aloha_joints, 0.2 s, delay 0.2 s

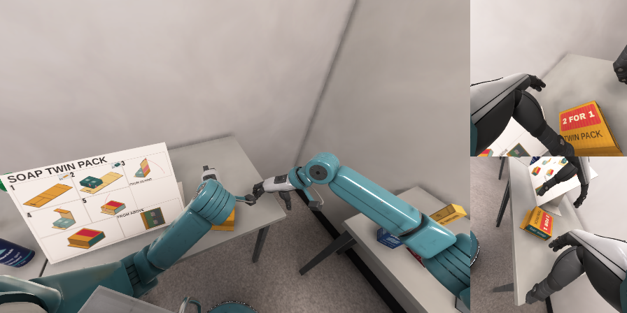R joints 61 27 -65 95 72 -67 -24, 462 -36 91, -1 -5 -100, 16 99 -5, 96, tips 15 -12 123, 21 106 124, 4 107 125. L joints 21 8 -39 131 -33 -114 51, 422 158 141, 17 9 -98, -84 -50 -19, 96, tips 15 24 116, 21 -117 117, 4 -118 118. Torso joints 322. Base. Head 14 43. Camera 144 20 583, 71 17 -68, 23 -97 0
[0.360, 0.145, -0.687, 2.290, -0.571, -1.998, 0.892, 1.00, 0.015, 0.024, 0.116, 0.021, -0.117, 0.117, 0.004, -0.118, 0.118, 1.056, 0.475, -1.134, 1.658, 1.259, -1.166, -0.424, 1.00, 0.015, -0.012, 0.123, 0.021, 0.106, 0.124, 0.004, 0.107, 0.125, 0.322, 0.000, 0.000, 0.000, 0.236, 0.748]

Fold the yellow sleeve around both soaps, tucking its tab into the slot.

[0.333, 0.049, -0.628, 2.318, -0.643, -2.015, 0.759, 1.00, 0.015, 0.025, 0.116, 0.022, -0.117, 0.117, 0.004, -0.118, 0.118, 1.056, 0.475, -1.134, 1.658, 1.259, -1.166, -0.424, 1.00, 0.015, -0.012, 0.123, 0.021, 0.106, 0.124, 0.004, 0.106, 0.125, 0.322, 0.000, 0.000, 0.000, 0.235, 0.748]
